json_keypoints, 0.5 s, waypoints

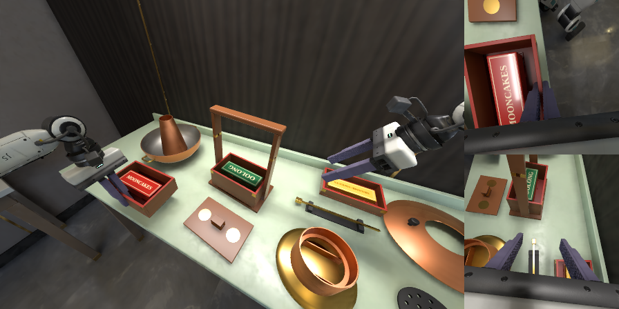R 449 -330 198, 37 43 -82, 76 -65 0, 80. L 476 306 83, -12 -17 -98, -84 54 1, 7. Base. Head -6 40. Camera 155 -8 523, 76 -8 -64, -10 -100 0
{"right": {"points": [405.1, -382.2, 296.6, 411.3, -297.9, 197.8, 487.2, -362.6, 197.8]}, "left": {"points": [490.8, 326.2, 200.3, 465.2, 312.8, 83.0, 487.7, 298.3, 82.8]}, "base": [0.0, 0.0, 0.000], "head": [-0.098, 0.700]}

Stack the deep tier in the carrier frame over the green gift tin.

{"right": {"points": [404.4, -382.8, 296.4, 410.7, -298.4, 197.8, 486.7, -363.1, 197.8]}, "left": {"points": [453.9, 157.5, 253.0, 431.7, 143.3, 135.5, 447.7, 130.9, 135.7]}, "base": [-0.1, 0.0, 0.000]}
